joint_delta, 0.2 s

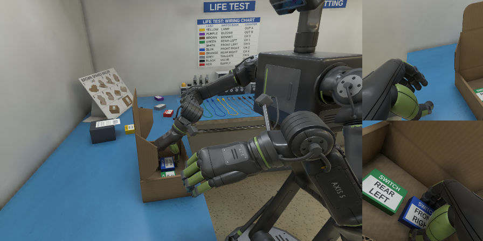R joints 61 27 -75 108 29 -92 78, 496 -68 921, 0 0 -100, 99 -11 0, 47, tips 15 12 125, 21 74 126, 4 73 126, -12 73 122, -28 72 109. L joints 21 31 10 126 55 -87 29, 472 231 1077, 22 -50 -84, -97 1 -26, 30, tips 15 -24 124, 21 -70 126, 4 -69 125, -13 -69 121, -27 -72 109. Torso joints 462. Base. Camera 604 586 1365, -24 -90 -38, -96 27 -4

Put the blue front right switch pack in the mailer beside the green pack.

R501501501499501501499485t500503500i500499500m500498500r500499500l500500500 L500500500500500500500501t500500500i500501500m500501500r500500500l500500500 B500500500
